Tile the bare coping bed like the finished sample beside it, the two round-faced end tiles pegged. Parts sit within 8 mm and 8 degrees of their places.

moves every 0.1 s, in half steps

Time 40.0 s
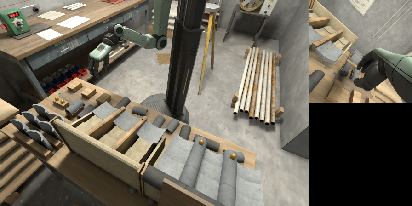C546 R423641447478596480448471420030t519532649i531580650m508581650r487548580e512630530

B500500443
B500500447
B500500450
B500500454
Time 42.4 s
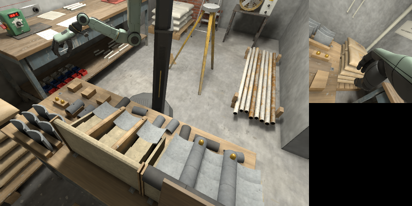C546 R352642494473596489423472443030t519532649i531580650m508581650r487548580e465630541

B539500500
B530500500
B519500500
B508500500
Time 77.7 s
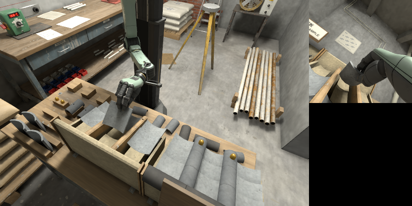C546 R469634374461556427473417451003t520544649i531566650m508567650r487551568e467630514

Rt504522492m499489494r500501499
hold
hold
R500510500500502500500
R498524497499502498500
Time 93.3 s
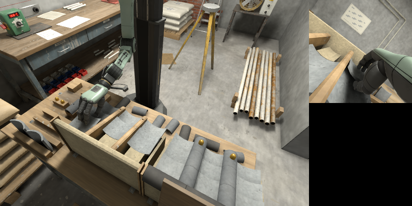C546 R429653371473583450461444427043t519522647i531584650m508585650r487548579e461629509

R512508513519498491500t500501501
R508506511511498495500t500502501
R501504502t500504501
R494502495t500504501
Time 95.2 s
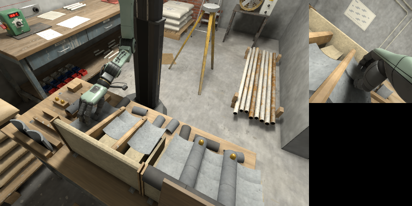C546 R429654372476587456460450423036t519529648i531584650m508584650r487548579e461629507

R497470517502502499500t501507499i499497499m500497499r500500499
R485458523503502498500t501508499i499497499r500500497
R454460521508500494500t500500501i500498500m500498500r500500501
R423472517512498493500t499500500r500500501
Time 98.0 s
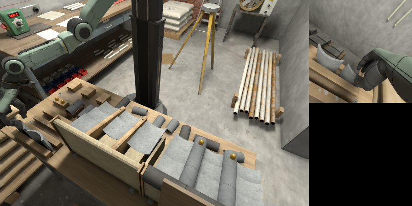C546 R338662375500600500452500412030t520532648i530581650m508581650r487548580e406589466

R500518500t500504500i500494500m500495500
R502524499500498500500i500494500m500495500
R500524497t500504500i500494500m500495500
R500520500t500503501i500494500m500495500
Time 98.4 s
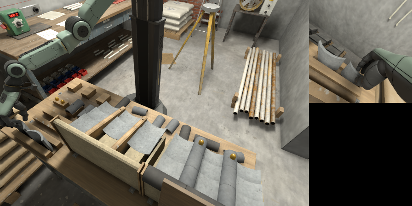C546 R338667375500600500453500412019t520536648i530574650m508575650r487548580e405586464

R498512501t499503501i500494500m500495500
Rt499504500i500494500m500495500
R500502500t500506500i500493500m500495500
Rt500506500i500494500m500495500
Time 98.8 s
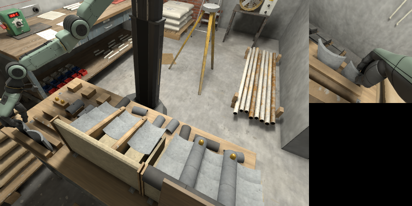C546 R338669375500600500453500412008t519540649i531567651m508569650r487548580e404585464

Rt500501500i500498499m500495500
Rt500503499i500497499m500499500
Rt501512497i499492498m500497498r500500499
R500500500t502520493i498489496m499494496r500500496
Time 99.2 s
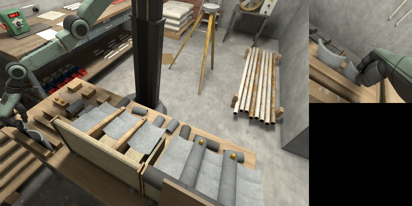C546 R338669375500600500453500412005t519541649i532565651m508567650r487548579e404585464

Rt503525491i496486495m499490495
R500498500i496486494r500500496
R500488500r500500497
R500476500r500500497
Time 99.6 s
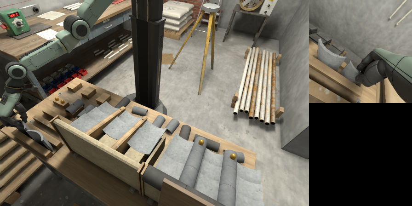C546 R338668375500600500453500412003t519542649i531564651m508566650r487548574e404586464

R500454500r500501497
R500434500498500501500
R503424500495500504500r500501497
R505424504491500504500
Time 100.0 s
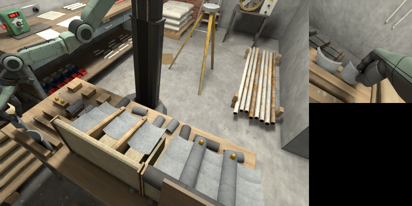C546 R338655375499600498453497412003t519543649i531564651m508566650r487550571e408592468

R508424504488500507500m499490495r500501497
R513420508486500508500
R520416507486500508500
R530416508486500508500r500501499
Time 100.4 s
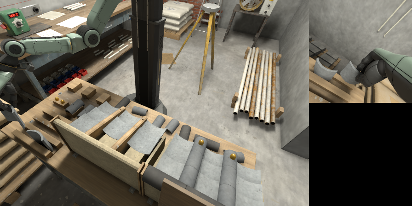C546 R341638376493599487453485413003t519543649i531564651m508566650r487551568e413601473

R546422509483500507500
R561432510483500507500
R579440509483500507500
R591448506481500509500
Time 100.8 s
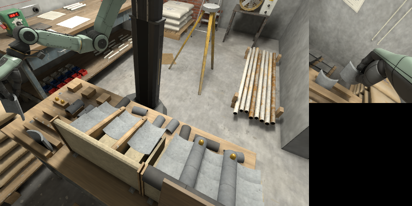C546 R353622378486596475454471416003t519543649i531564651m508566650r487551567e423610479

R599454500483498510500
R601458496483498510500
R600460491481500509500
R602466487481500509500
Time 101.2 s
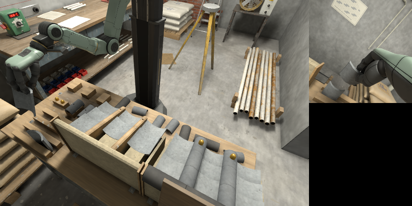C546 R375612377479590462457456421003t519543649i531564651m508566650r487551567e436619486

R605470488481500509500
R606476489481498509500
R605484488483498510500
R605494488483500510500
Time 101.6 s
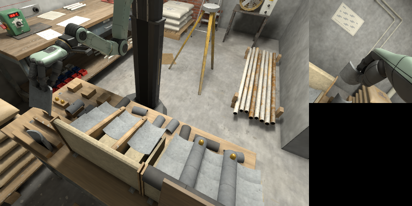C546 R398607374473582450461443428003t519543649i531564651m508566650r487551567e449624493

R607504487483500507500
R605512485483498507500
R604520483483498510500
R602526480484500509500
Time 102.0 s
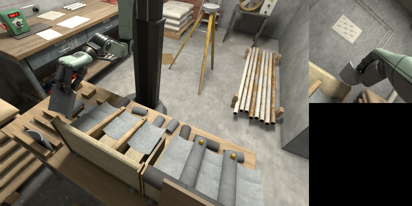C546 R421609370467573440466431436003t519543649i531564651m508566650r487551567e459628502

R595532478483500507500
R590534477483500507500t505523492
R583538479486500508500
R580536477486498508500
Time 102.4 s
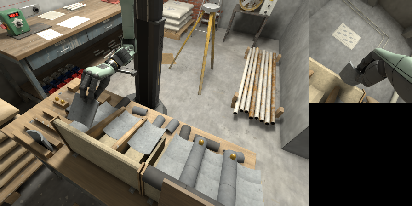C546 R441616365462563432470422444003t519543649i531564651m508566650r487551567e464628505

R578540475488498507500
R579546472489498505500
R566544474
R544536483
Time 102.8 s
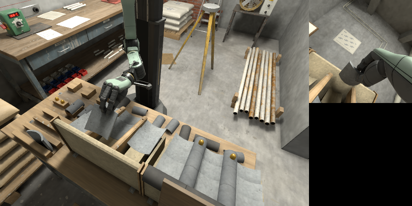C546 R458626359461556427474417450003t519543649i531564651m508566650r487551567e467628502

R523520491
hold
hold
hold
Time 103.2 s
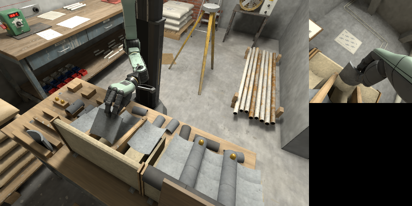C546 R461628358461556427474417450003t519543649i531564651m508566650r487551567e468627500

R500500503498500501500
hold
R500502500
R498510497499502498500
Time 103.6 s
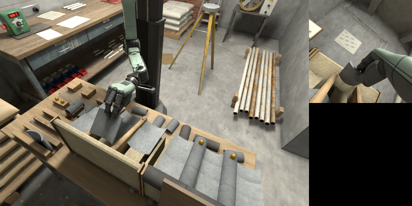C546 R461629358461556427474417450003t519543649i531564651m508566650r487551567e468627501

R495522494498504497500
R494538492496506495500
R494550492
R495552494497498502500
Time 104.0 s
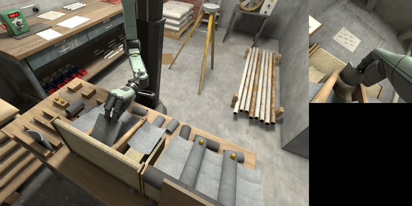C546 R460637356460556427470417453003t519543649i531564651m508566650r487551567e469627498

R498552497494496509500
R500552503493496510500
R504550505491498509500
R502540503494500505500
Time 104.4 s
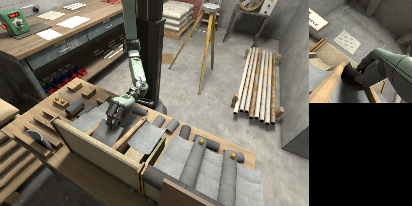C546 R460647356458549423477413457004t520541649i531564651m508565649r487551567e469626497

R500528500497500502500
R499514498
hold
R498504497502500499500
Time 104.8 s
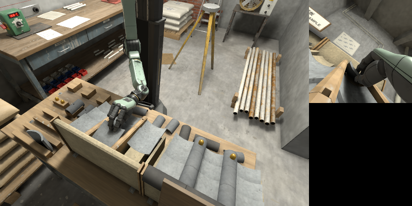C546 R460650357458546422478411459004t520540650i531563650m508564649r487551567e469626496

hold
Rt504527491m499493497
R496504498506500498500t503519494i498491497m500495498
R495508496511502495500t501506498i499498499m500499499
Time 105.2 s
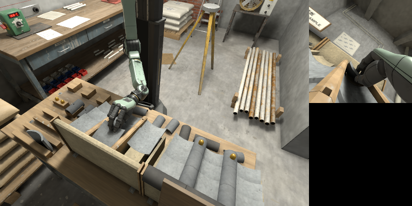C546 R460650356458546422479411459005t520540650i531563650m508564649r487551567e469626496

R495512494516502491500t500500499i500501500m500501500
R495506489522500489500t500501500
R493498488525500487500t500502500i500501500m500501500
R493494488527500486500t500503500i500501500
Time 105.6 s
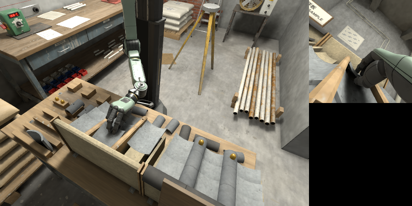C546 R459652355462560430472420447014t519533651i531565651m508567649r487551567e469626496

R493494488527500486500t501503499i500504500m500503500
R493496488527500486500t501503497i501512500m500507500r500498504
R494500492528500484500t501502497i500515500m500512501r500497507
R500504500530500483500t500499497i499518499m499515501r500498509
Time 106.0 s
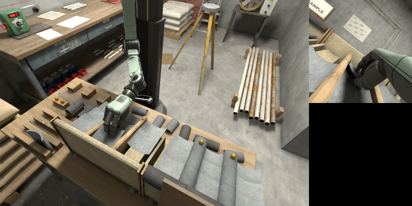C546 R458652354469577444464436432025t520531649i532576650m508575649r487549571e468625494

R504506509527500486500t500495498i499511499m499516500r500499507
R509506516519500489500t500494499i500504500m500510500r500500505
R507504512511500495500t500495499m501500500
R502504503t500499500
